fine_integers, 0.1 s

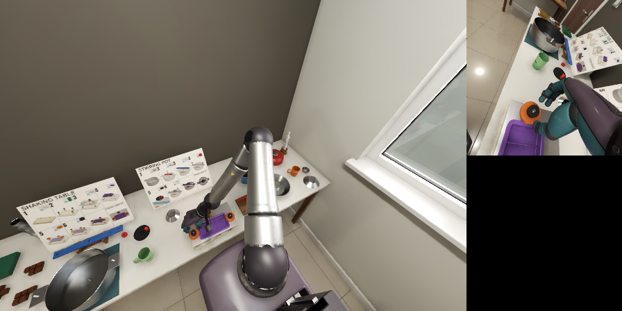R 377 161 148, -4 3 -100, 28 96 2, 36, tips 15 21 125, 24 73 126, 6 73 125, -10 40 66, -21 39 60. Base. Camera 15 118 990, 63 -32 -71, -46 -89 0
37657,16075,14758,-4343,-30644,-363,3649,1493,2116,12462,2422,7273,12558,609,7256,12521,-980,3979,6595,-2103,3919,5960,0,0,0

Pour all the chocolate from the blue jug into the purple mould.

39502,12211,17747,-476,-30493,-193,3615,1450,2146,12477,2422,7266,12560,695,7309,12541,-1001,3977,6526,-2149,3924,5919,-3,2,2
